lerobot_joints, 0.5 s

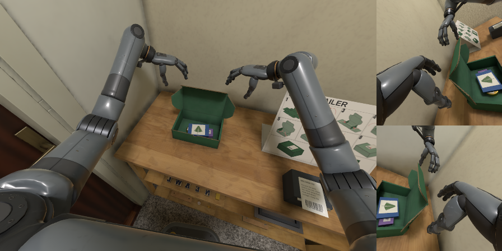R joints 40 36 -13 98 70 -72 -19, 662 -129 255, 16 26 -95, 56 77 31, 81, tips 16 -2 124, 28 95 125, 6 96 125, -17 96 121. L joints 54 26 -3 69 74 -89 -46, 700 152 252, 6 -28 -96, -35 89 -29, 81, tips 17 2 124, 28 -95 125, 6 -96 125, -17 -96 121. Torso joints 686. Base. Head 8 50. Camera 127 11 617, 64 9 -77, 14 -99 0
{"right_j1.pos": 39.6, "right_j2.pos": 36.1, "right_j3.pos": -13.4, "right_j4.pos": 97.5, "right_j5.pos": 70.3, "right_j6.pos": -71.7, "right_j7.pos": -18.9, "right_grip.pos": 84, "right_thumb_x.pos": 16.4, "right_thumb_y.pos": -1.9, "right_thumb_z.pos": 123.6, "right_index_x.pos": 28.0, "right_index_y.pos": 95.0, "right_index_z.pos": 124.8, "right_middle_x.pos": 5.6, "right_middle_y.pos": 95.8, "right_middle_z.pos": 124.7, "right_ring_x.pos": -17.0, "right_ring_y.pos": 95.8, "right_ring_z.pos": 121.1, "left_j1.pos": 53.6, "left_j2.pos": 25.9, "left_j3.pos": -2.5, "left_j4.pos": 69.0, "left_j5.pos": 74.0, "left_j6.pos": -88.7, "left_j7.pos": -45.8, "left_grip.pos": 84, "left_thumb_x.pos": 16.7, "left_thumb_y.pos": 1.8, "left_thumb_z.pos": 123.9, "left_index_x.pos": 28.0, "left_index_y.pos": -94.9, "left_index_z.pos": 125.2, "left_middle_x.pos": 5.6, "left_middle_y.pos": -96.0, "left_middle_z.pos": 125.0, "left_ring_x.pos": -17.0, "left_ring_y.pos": -95.8, "left_ring_z.pos": 120.9, "t1.pos": 686.3, "forward.pos": 0.0, "left.pos": 0.0, "turn_left.pos": 0.0, "pan.pos": 8.1, "tilt.pos": 50.1}

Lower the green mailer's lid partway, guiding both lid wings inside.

{"right_j1.pos": 40.1, "right_j2.pos": 33.6, "right_j3.pos": -16.8, "right_j4.pos": 95.6, "right_j5.pos": 67.1, "right_j6.pos": -69.7, "right_j7.pos": -17.3, "right_grip.pos": 83, "right_thumb_x.pos": 16.5, "right_thumb_y.pos": -1.6, "right_thumb_z.pos": 123.7, "right_index_x.pos": 28.1, "right_index_y.pos": 95.0, "right_index_z.pos": 124.8, "right_middle_x.pos": 5.6, "right_middle_y.pos": 94.8, "right_middle_z.pos": 124.8, "right_ring_x.pos": -17.0, "right_ring_y.pos": 94.8, "right_ring_z.pos": 121.1, "left_j1.pos": 51.6, "left_j2.pos": 23.8, "left_j3.pos": -4.7, "left_j4.pos": 70.7, "left_j5.pos": 71.4, "left_j6.pos": -86.0, "left_j7.pos": -44.1, "left_grip.pos": 81, "left_thumb_x.pos": 16.7, "left_thumb_y.pos": -1.2, "left_thumb_z.pos": 124.9, "left_index_x.pos": 27.6, "left_index_y.pos": -94.8, "left_index_z.pos": 125.1, "left_middle_x.pos": 5.6, "left_middle_y.pos": -95.0, "left_middle_z.pos": 125.0, "left_ring_x.pos": -17.0, "left_ring_y.pos": -94.8, "left_ring_z.pos": 120.9, "t1.pos": 686.2, "forward.pos": 0.0, "left.pos": 0.0, "turn_left.pos": 0.0, "pan.pos": 8.2, "tilt.pos": 50.0}
